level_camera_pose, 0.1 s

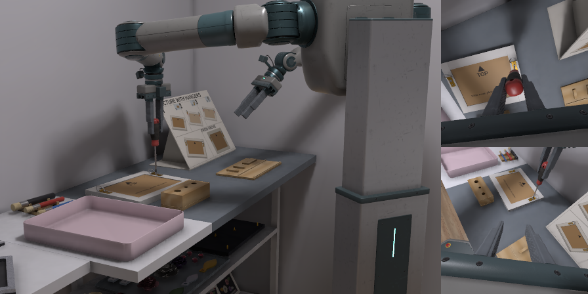R 79 336 2134, -64 71 -29, -41 1 91, 50. L -235 392 2100, 1 100 0, 62 0 78, 32. Base. Camera 580, 0 21 98, 100 0 0
R520584784436571471459501591050 L441598775501600500562500578032 B500500500

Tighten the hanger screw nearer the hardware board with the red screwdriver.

L441597775500600500534500594000
